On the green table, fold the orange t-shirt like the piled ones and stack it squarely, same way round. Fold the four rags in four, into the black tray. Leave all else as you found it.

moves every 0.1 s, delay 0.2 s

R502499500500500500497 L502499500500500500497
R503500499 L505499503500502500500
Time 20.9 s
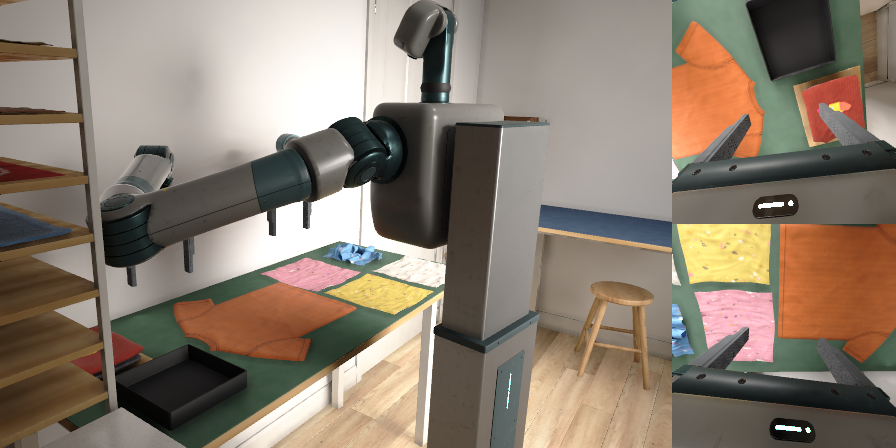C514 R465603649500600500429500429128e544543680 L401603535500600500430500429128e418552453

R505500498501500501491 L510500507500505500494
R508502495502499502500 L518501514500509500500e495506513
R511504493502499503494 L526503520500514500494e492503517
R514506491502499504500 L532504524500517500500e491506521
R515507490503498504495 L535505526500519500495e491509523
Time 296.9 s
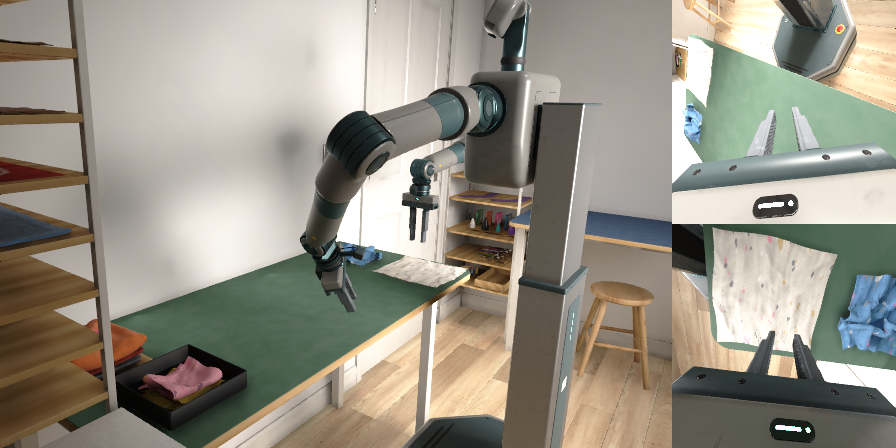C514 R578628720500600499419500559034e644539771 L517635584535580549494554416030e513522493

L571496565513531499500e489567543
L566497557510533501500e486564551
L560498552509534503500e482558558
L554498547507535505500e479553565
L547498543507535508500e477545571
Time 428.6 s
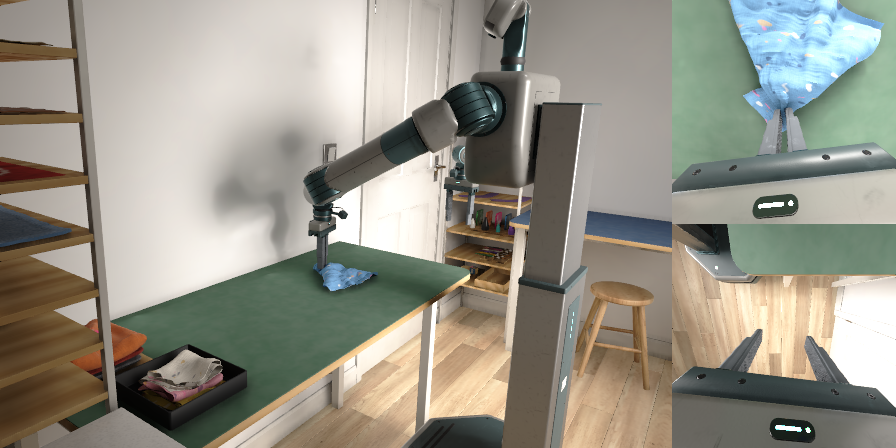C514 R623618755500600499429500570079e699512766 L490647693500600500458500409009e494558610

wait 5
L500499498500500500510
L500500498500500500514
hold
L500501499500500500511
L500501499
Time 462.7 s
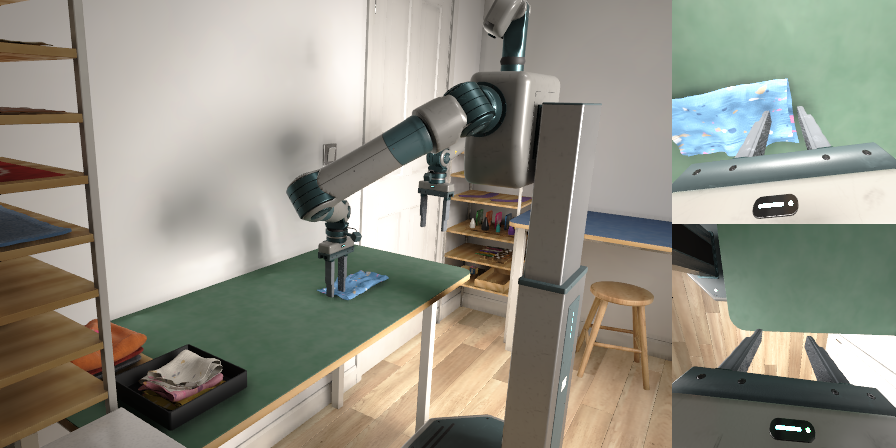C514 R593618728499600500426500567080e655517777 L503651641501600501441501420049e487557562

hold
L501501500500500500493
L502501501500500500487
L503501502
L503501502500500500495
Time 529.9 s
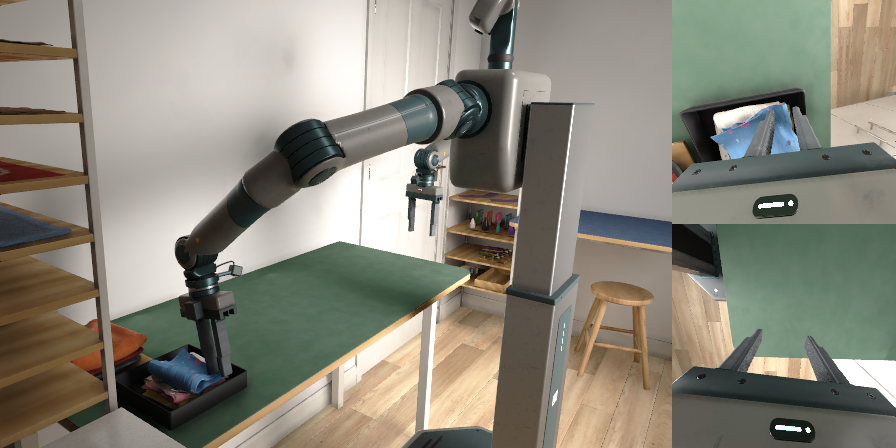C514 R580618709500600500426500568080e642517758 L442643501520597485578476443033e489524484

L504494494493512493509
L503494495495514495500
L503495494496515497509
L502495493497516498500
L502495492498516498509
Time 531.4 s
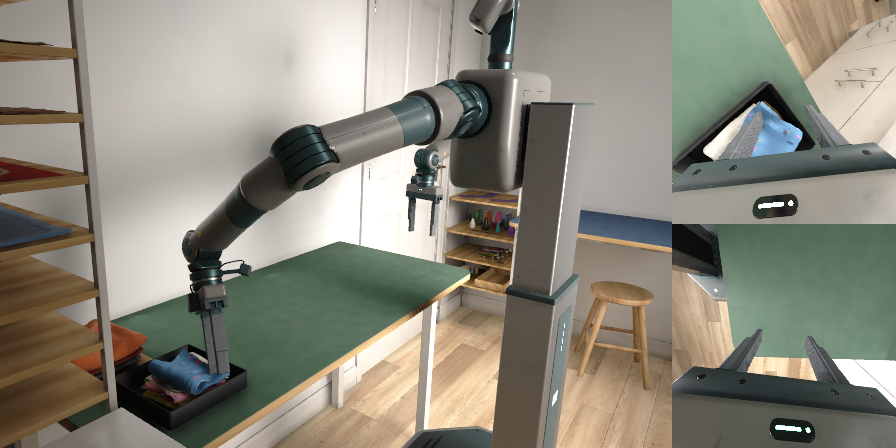C514 R580618709500600500426500568080e642517758 L443639494520589459539455420079e487525487

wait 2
L500498499499504500500
L498498498499508500505
L496498497500514500500
L494498496500518500500
L492497495500521500503
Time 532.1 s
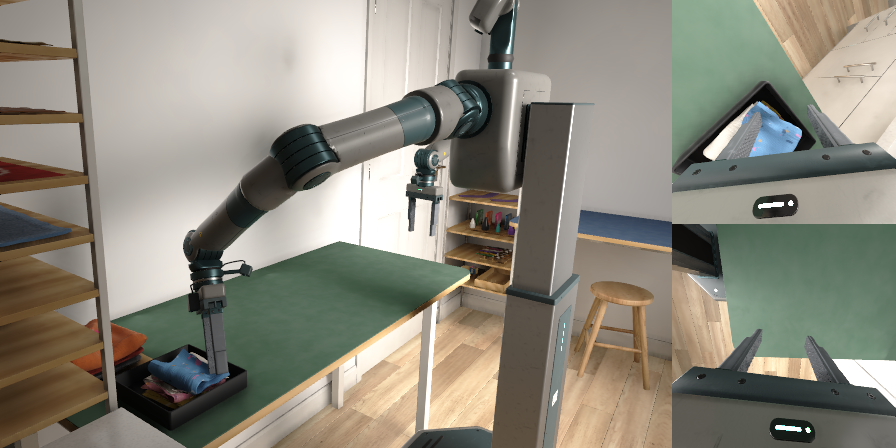C514 R580618709500600500426500568080e642517758 L442639493518589458534454418084e487525487

L492497495500522500506
L491497496500523500500
L491498497500523501503
L492498497500524501500
L492498498500524501500
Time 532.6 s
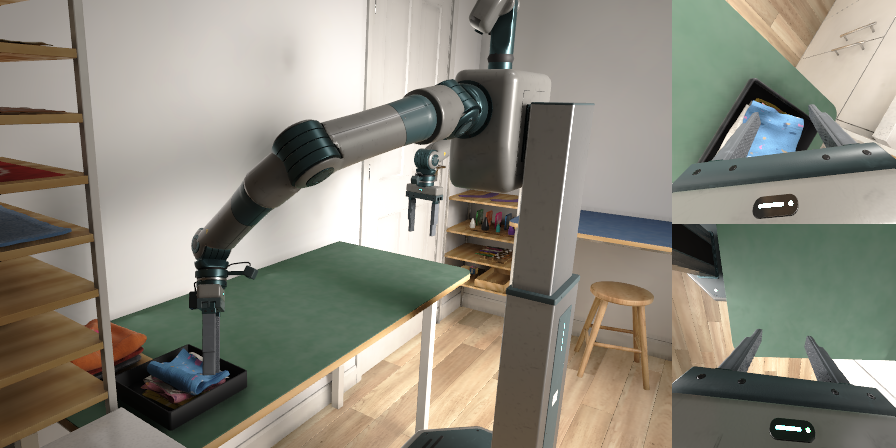C514 R580618709500600500426500568080e642517758 L439638491506589455510454412094e488523485

L493498499500523500500
L493498501500523500500
L493498501500523500500
L493498502500523500503
L493498503500523500500
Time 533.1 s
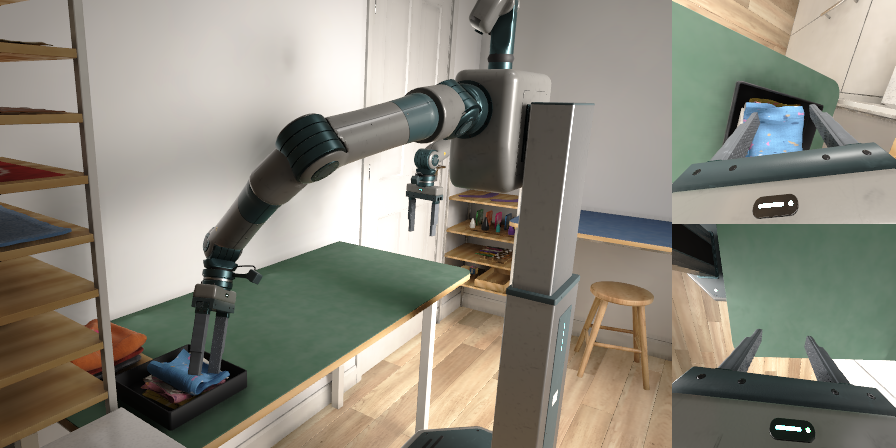C514 R580618709500600500426500568080e642517758 L435638491491589455483454413093e490521482

L493499504500523500500
L492498504500523500500
L492499504500524500500
L492499505500524500500
L492499506500524501500
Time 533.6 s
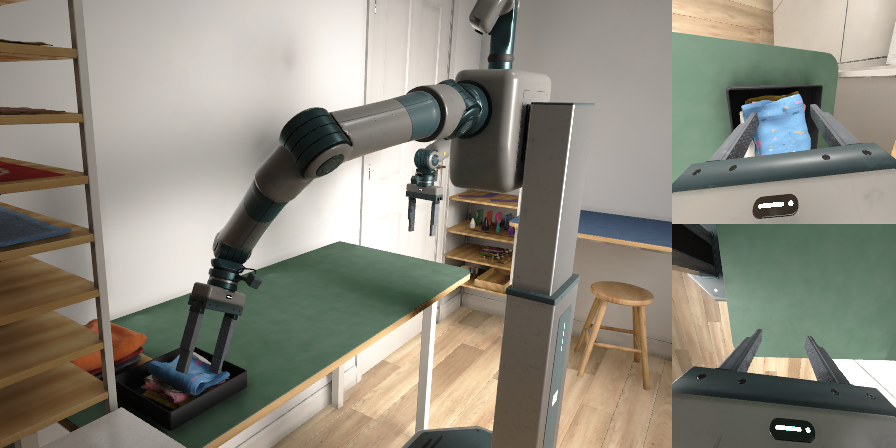C514 R580618709500600500426500568080e642517758 L432638492478589460457454422096e492518479

L492498507500523501500
L492498507500523501500
L492498507500521500500
L494499507501519500500
L495499506501515500500
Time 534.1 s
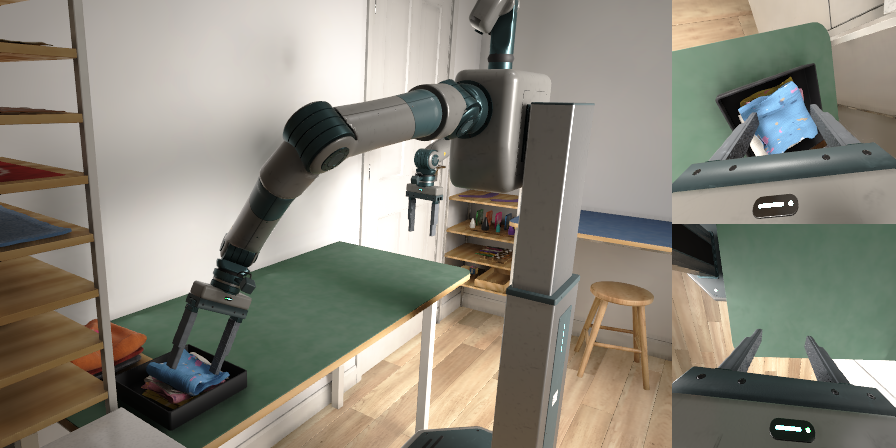C514 R580618709500600500426500568080e642517758 L429638494467589468435454439096e494515477

L497499504500511500500
L498498503500507500500
hold
hold
hold
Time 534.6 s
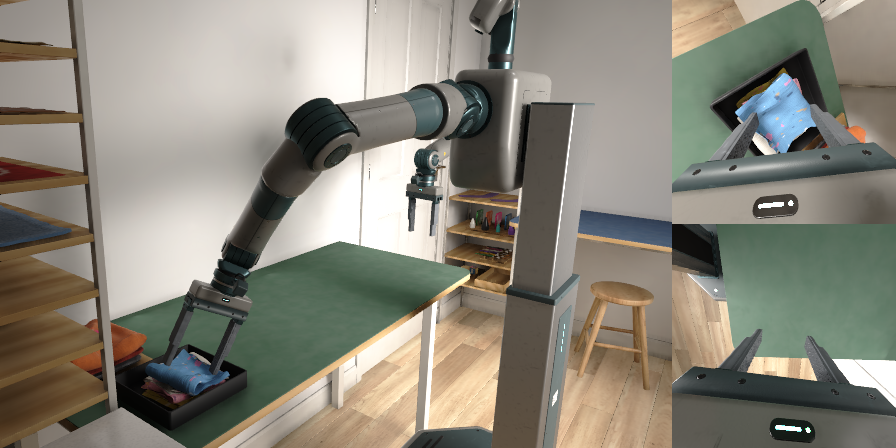C514 R580618709500600500426500568080e642517758 L427638496462589475426455451096e495514476

hold
L501500500501500499500
L501501500503500497497
L501503500505500494500
L501505500506500491500
L501506499507500489500
L500506500508500488500
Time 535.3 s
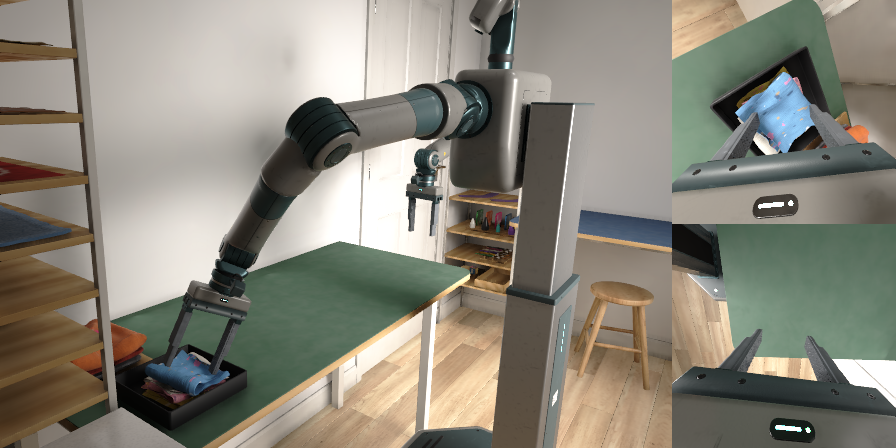C514 R580618709500600500426500568080e642517758 L427638496465591477424458451093e495514476

L500506499508500488500
L500505500509500488497
L500506500509500489500
L500505500509500489500
L500506500508500489500
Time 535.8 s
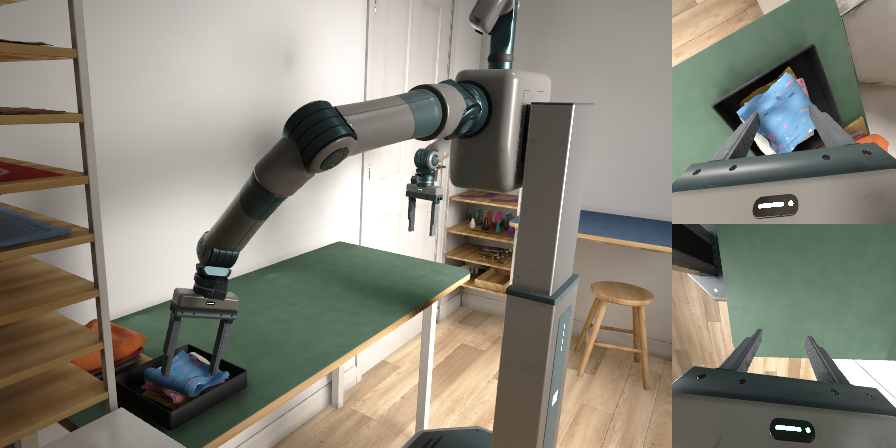C514 R580618709500600500426500568080e642517758 L426641496479597486419475447090e494515477

L500505500508500488500
L500506501508500488500e488515515
L501505501508500488500
L501505501508500490500
L501503501507500491500
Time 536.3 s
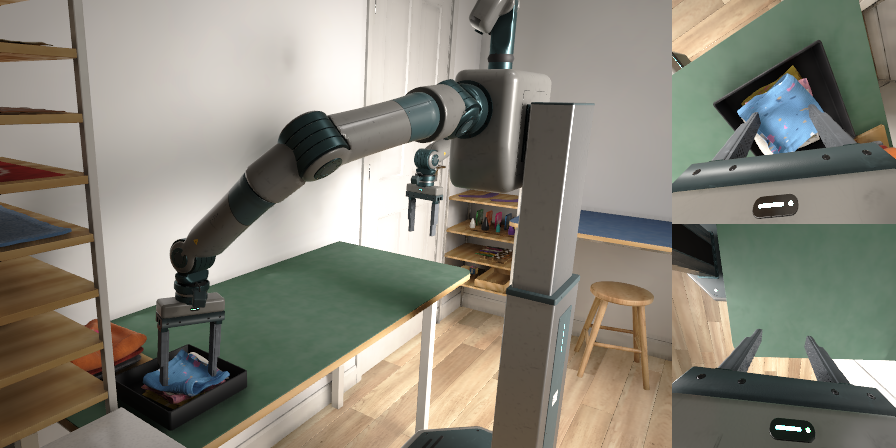C514 R580618709500600500426500568080e642517758 L426644496495600497416494445090e491520481

L502503501506500493500
L502502501504500494500
hold
hold
hold
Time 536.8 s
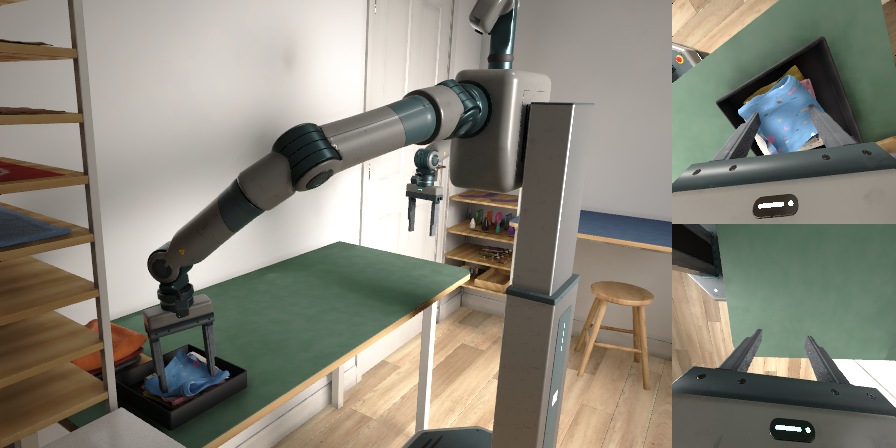C514 R580618709500600500426500568080e642517758 L426646496507600505417509445090e488525486

hold
hold
L501499500499500502500
L501497500497500504500
L501495500495500508500
L502493500493500510500
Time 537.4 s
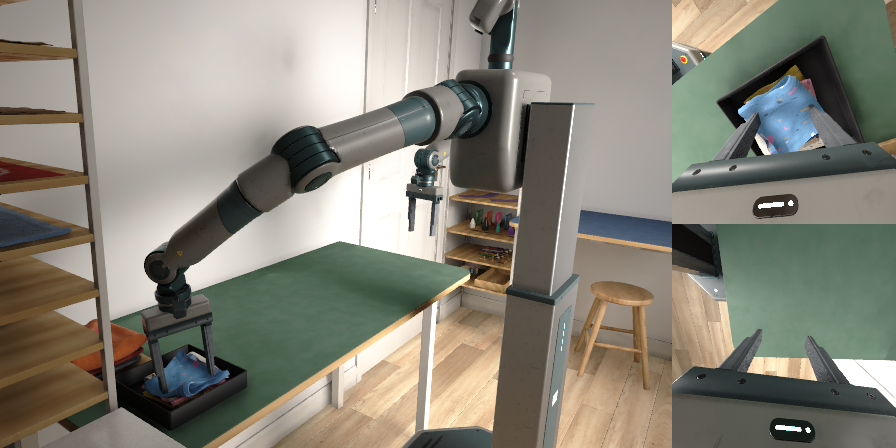C514 R580618709500600500426500568080e642517758 L426646496509599506417510445090e487526487

L502492500492500512500
L502491500491500513500
L502490501491500514500
L502490502491500514500
L502490502491501514500
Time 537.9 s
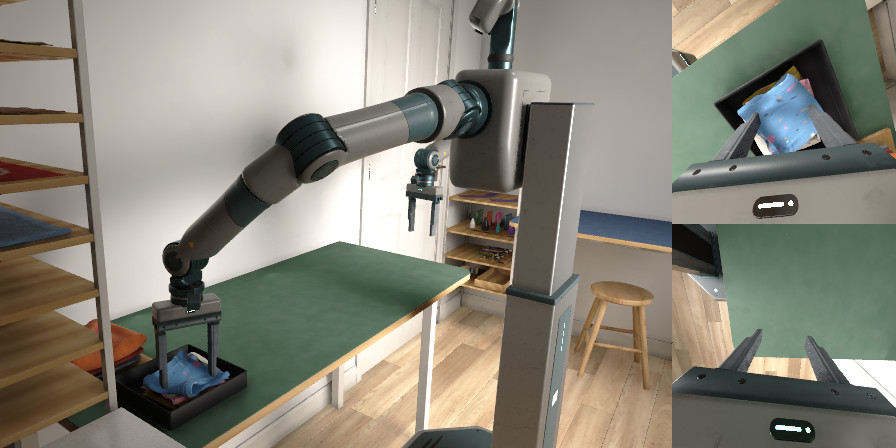C514 R580618709500600500426500568080e642517758 L426644496496600497416495445090e490520481

L503490502491501514500
L502491502492500513500
L502491502493500512500
L502493502494500510500
L502494502495500507500
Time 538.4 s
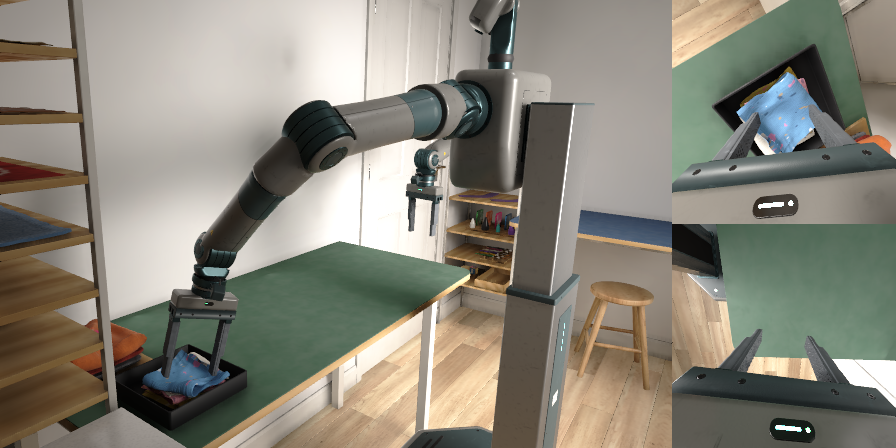C514 R580618709500600500426500568080e642517758 L426641496478596485419473448090e494515477

hold
hold
L501498500
L501498500500500501500
hold
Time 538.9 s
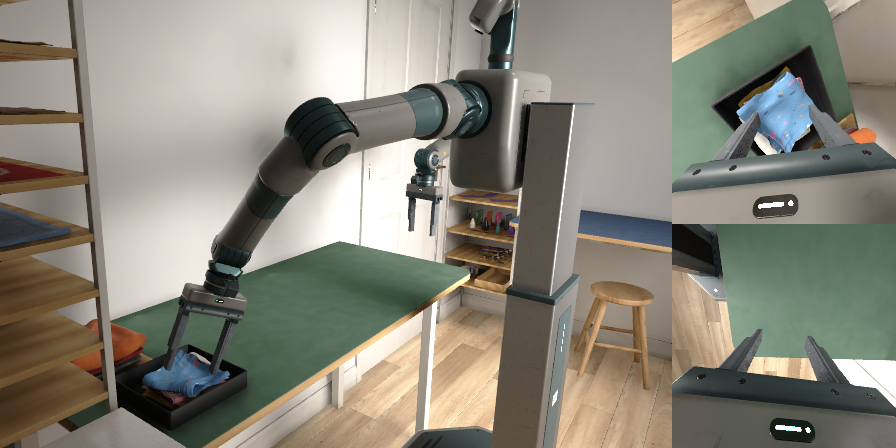C514 R580618709500600500426500568080e642517758 L427639496469593480422463449090e495514476

hold
hold
L501497500
L501494500
L501490500
L502486500
